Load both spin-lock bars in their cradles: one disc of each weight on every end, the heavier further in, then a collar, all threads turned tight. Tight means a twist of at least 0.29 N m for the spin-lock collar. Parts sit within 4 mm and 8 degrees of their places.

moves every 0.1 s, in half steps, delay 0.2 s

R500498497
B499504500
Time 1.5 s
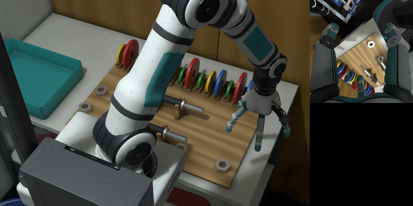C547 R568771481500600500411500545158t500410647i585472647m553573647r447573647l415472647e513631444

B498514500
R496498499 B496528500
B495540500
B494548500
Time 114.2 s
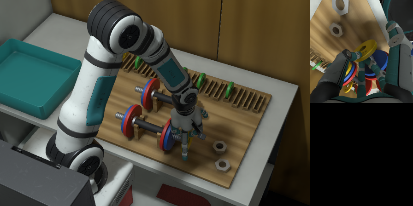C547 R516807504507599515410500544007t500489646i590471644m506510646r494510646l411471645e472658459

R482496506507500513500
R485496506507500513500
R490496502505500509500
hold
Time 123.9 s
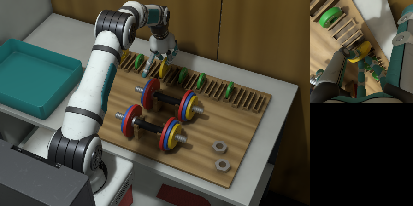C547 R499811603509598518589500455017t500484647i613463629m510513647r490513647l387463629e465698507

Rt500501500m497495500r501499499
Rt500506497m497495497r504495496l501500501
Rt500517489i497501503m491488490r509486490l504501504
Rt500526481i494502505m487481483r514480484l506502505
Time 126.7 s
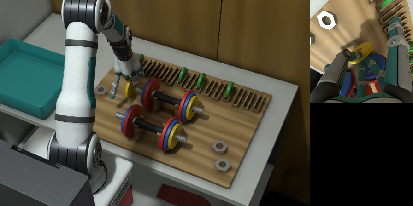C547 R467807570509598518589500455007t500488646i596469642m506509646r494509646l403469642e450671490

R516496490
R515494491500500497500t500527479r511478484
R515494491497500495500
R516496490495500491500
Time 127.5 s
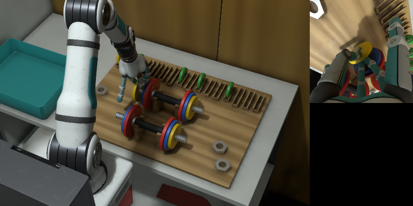C547 R474807567516598514589492455007t500488646i596469642m506509646r494509646l403469642e451671489

hold
hold
R503500497t500515491m494488493r506489493l498499499
Rt500501500m499500500r501500500l499500500
R501502496t500499500m500501500r500501500
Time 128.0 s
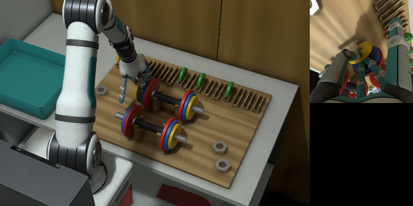C547 R475807566520597512588488455007t500488646i596469642m506509646r494509646l403469642e451671490

R501500496m500500499l501500501
R501496496t500500499m500500499r499501499
R503492497t500500499i501500499m501501499r499502499l498499499
R503486497t500496499i503499498m503504500r496506500l496499498
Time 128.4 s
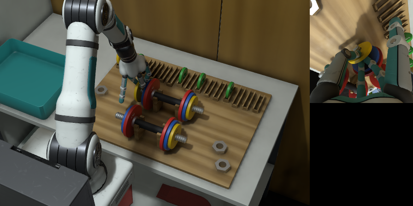C547 R475807566520597512588488455010t500485647i596469642m507511647r493509647l404469642e450671490

R501482496t500491499i510497493m506508500r493511500l492498494
R501482496t500488500i511496492m507509501r491515501l494498495
R500484497t500488501i509497493m508510501r492512501l491497493
R501484498t500490501i507498494m507509501r491513501l490497492
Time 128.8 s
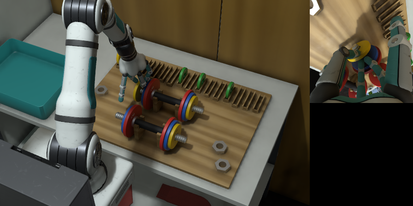C547 R475805566520597512588488455020t500481646i600468640m510514646r489514646l401468640e450670489

R503484497t500490500i505498495m507509500r490515501
R504482495t500490500i504499496m507509500r489518501l495498496
R504484495t500489500m507510500r488519500
R504488498497500500500t500491500m507509500r494509500
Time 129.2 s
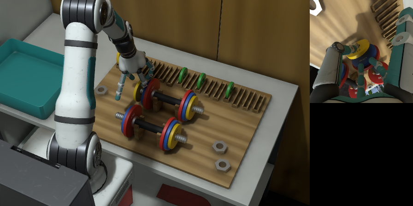C547 R475801566520597512588488455049t500466647i610464632m518525647r480526645l389464631e450669487

R505490497493502502500
R509492495487502503500r502498501l498500498
R512492494485502503500r503496501
R512496494482504503500
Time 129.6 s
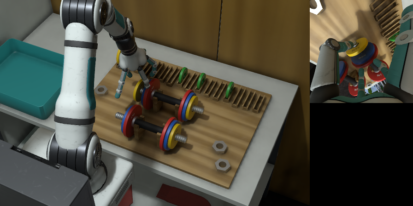C547 R475799566520597511588487455077t500455647i612464629m525535647r470541646l389464631e450668486

R515498494480504502500l497499497
R515500494482502503500
R515502494482502503500
R513506493483502502500
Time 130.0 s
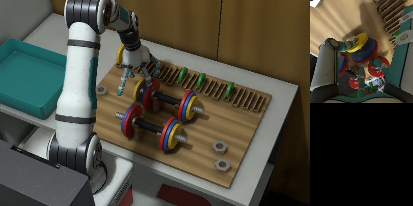C547 R478798565517598496588483455076t500454647i612464629m527537647r473537647l389464631e452671490

R511512493489502501500l498499498
R507530495494502501500
R504544495
R511538493l500500499
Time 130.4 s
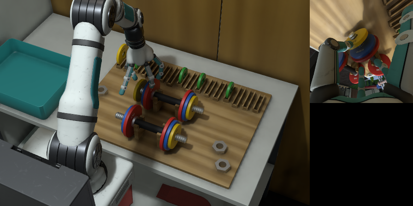C547 R481800564515598485587480456076t500454647i612464629m527537647r473537647l388464630e454676494

R520520488
R530506483
R532502480
R524500486t500502500l498499498
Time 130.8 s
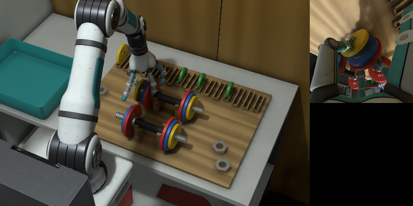C547 R483808563515597483587479456077t500453647i612464629m527537647r473537647l389464631e456680497

R515498491l498499498
R509498495t500502500
Rt500504500l496499496
Rt500505499
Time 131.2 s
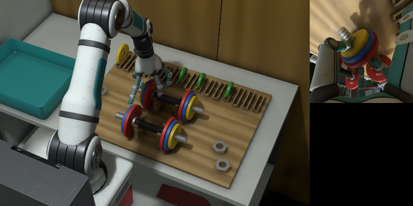C547 R488808560515598484587479456077t500452647i612464629m527537647r473537647l391465633e458679496

R504500495t500506499
Rl498499498
Rt500507499
R503498497t500508499
R498494499l496499496
R493490502t500509499
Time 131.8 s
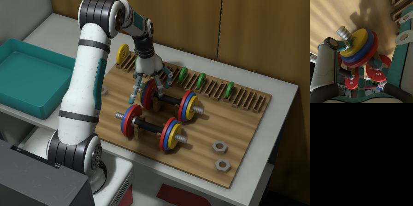C547 R488808560514598484587480456078t500451647i612464629m527537647r473537647l391465633e459679496

R492478504501500498500t500509498
R493466502505500497500
R496454499509498495500
R496448502511498496500t500502500m499499500r501498500
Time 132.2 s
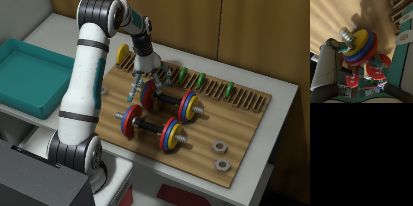C547 R487806561515598484587479456075t500456647i612464629m527537647r473537647l391465633e458678495

R485464524510498498500t500498501m497496500r503495500
R473488553509498502500m495493500r505493500
R461500577510498503500m493491500r506491500
R456500588512500504500m493491500r507491500
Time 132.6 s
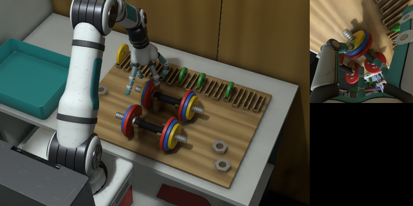C547 R484797565518598492587480455069t500458646i612464629m525535647r475534647l391465633e455673491

R454500591512500504500t500499500m493490500r507491500
R455500590513498503500m493490500r507491500
R454500589515498504500m493490500r507491500
R452500590513500506500t500509498i499500501m497496497r503495497l497499497
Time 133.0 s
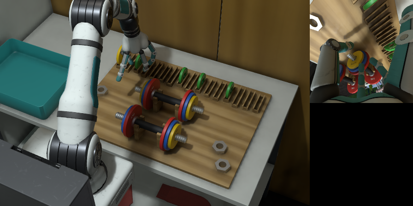C547 R475798585515599500588486454053t500456647i612464629m517524647r483524647l391465633e452680498

R454500591515500504500t500501500i501500500m499499499r501498499l496499496
R454504591516498505500t500503500m499498500r501498500
R456508588516498505500t500504501
R459514585516498505500t500508501
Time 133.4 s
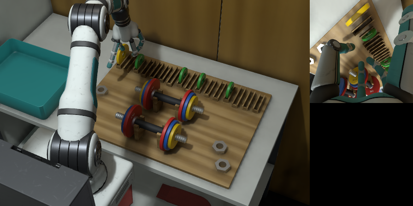C547 R464798606512599509588493454040t500460646i613463629m513518646r487518646l391465633e448691507

R464520569t500510500m499499500
R475524549t500511500
R487520526t500511500
R497514507503500500500t500505498i501499499m497497498r503496498
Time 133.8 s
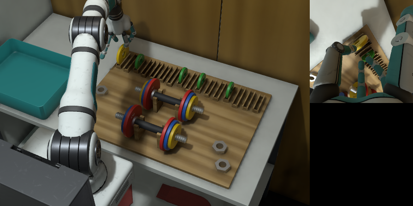C547 R456802623509598517589499454031t500469647i612464630m512516646r488516647l391465633e445707514

R500506500t500514492i499500501m492489493r508488493l499499499
Rt500502500i501499499m500500501r500501500l496498496
Rt500502500i501500499m500499500r501499500l497499497
R503498497t500509496i498501501m495494496r505494496l499500499
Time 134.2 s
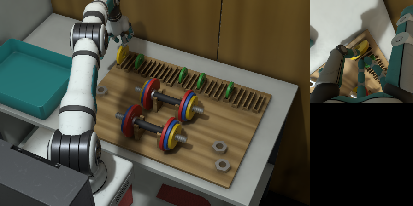C547 R455805626510598518589500454012t500483642i611464631m507510643r493510643l391465633e444714517

Rt500498502i501500499m502504502r497504502l497499497
Rt500498501i501500499m501502501r498502501
R501500496t500494505i502499498m504507504r496507504
R501510496t500498502m503504502
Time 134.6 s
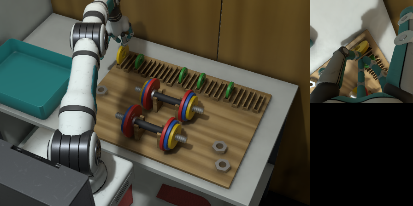C547 R455806626510598518589500455013t500484644i611464630m508511644r492511644l391465633e444715517

R499522494m501501501r499501501
R499526494502500501500t500503500m498496500r502497500
R500524497t500505500m497496500r503496500
R501514496t500505500m497496500
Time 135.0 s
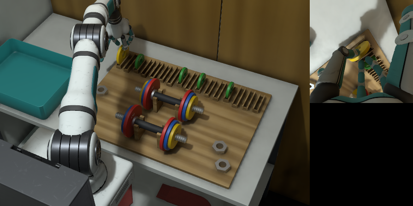C547 R455808626510598518589500454022t500481647i612463629m511515646r489515646l390464632e444716517

Rt500505500m497496500r503496500
Rt500505500m497496500r503496500
Rt500505497m497496497r503496497
Rt500515490i496501503m491488491r508488491l500500499
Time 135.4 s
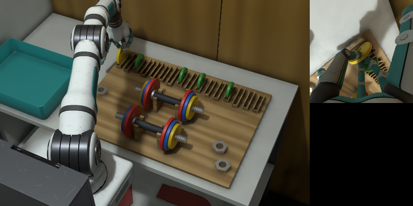C547 R455812626509598519589500454012t500486647i612463629m508511647r492511647l390464632e444717517

Rt500524481i494502505m486481483r513481483l503501502
R500494497t500527479i494502505m485479481r514480482l505502504
R500482497t500526480i494502505m486479482r514480483l505502504
R500466497i494502505l503501502
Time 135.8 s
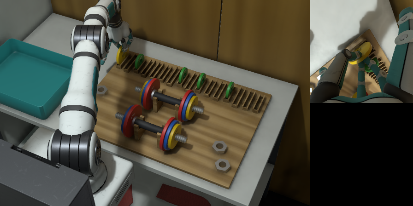C547 R455812626509598518589500454007t500488646i608465633m506510646r494509646l394466636e444717517

R501458496i494502504m487479483l501500501
R502456488i494502504
R501466467i494502504
R498478442i493502504l499500499
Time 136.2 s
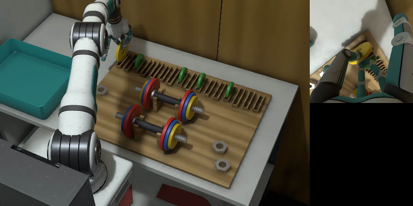C547 R454807625509598519589500455007t500488645i601467638m506509646r494509646l402468641e444714517

R497486418i493502504
R496488404i493502504
R495492395497500500500
R493494391
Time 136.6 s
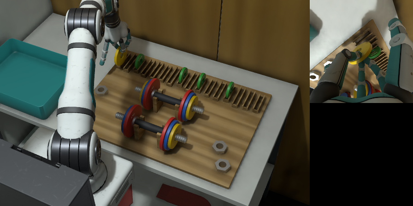C547 R454803612509598519589501455007t500488645i593469643m506509646r494509646l403469642e444697510

R494494390
R496494388499500502500
R496496388
R494496390497500500500
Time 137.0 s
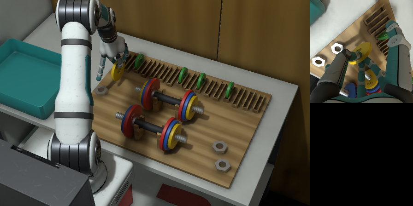C547 R452803589509598518589500455007t500488645i590470645m506509646r494509646l405469643e443680499

R494496390
R494496390
R497496389
R497498389497500500500
